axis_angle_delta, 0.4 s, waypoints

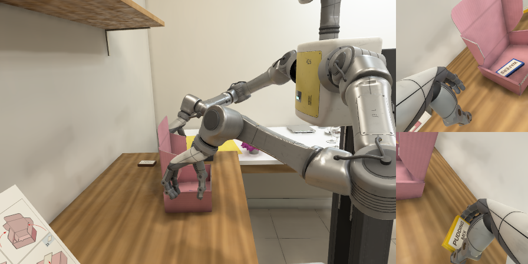R 633 -264 85, 0 1 -100, 90 43 0, 79, tips 11 1 134, 25 96 136, 7 97 136, -11 96 131. L 558 295 135, -1 1 -100, -93 35 1, 54, tips 13 -16 134, 25 -86 136, 6 -86 136, -11 -86 131. Base. Camera 526 1009 489, -1 -97 -25, -100 2 -5

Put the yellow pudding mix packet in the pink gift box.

right position: -4.8 9.1 0.7; rotation: 0.00 0.00 -1.00 11.5; gripper: 6.4; thumb: -0.1 1.2 0.1; index: 0.0 -0.6 0.1; middle: 0.0 -0.3 0.0; ring: 0.0 -0.1 0.0
left position: 0.0 0.1 0.0; thumb: 0.0 0.0 0.0; index: 0.0 0.0 0.0; ring: 0.0 0.0 0.0
base: 0.0 0.0 0.0
